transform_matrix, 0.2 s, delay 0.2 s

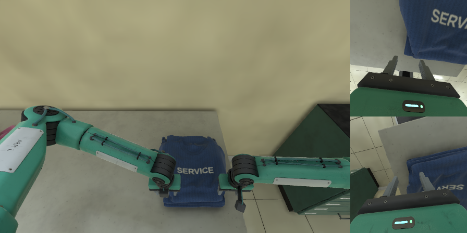R 355 -218 944, 0 0 -100, 4 100 0, 60. L 355 35 946, 0 -1 -100, -3 -100 1, 60. Base. Head 0 46. Camera 136 -1 1614, 70 0 -72, 0 -100 0
right matrix: -0.999 0.040 0.002 0.355 0.040 0.999 -0.003 -0.218 -0.002 -0.002 -1.000 0.944; gripper: 0.060
left matrix: 0.999 -0.033 -0.003 0.355 -0.033 -0.999 -0.009 0.035 -0.003 0.009 -1.000 0.946; gripper: 0.060
base: 0.000 0.000 0.000
head: -0.002 0.799

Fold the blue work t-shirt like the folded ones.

right matrix: -0.974 0.228 -0.003 0.350 0.228 0.974 0.000 -0.250 0.003 -0.001 -1.000 0.984
left matrix: 0.987 -0.161 -0.005 0.350 -0.161 -0.987 -0.008 0.073 -0.003 0.008 -1.000 0.986
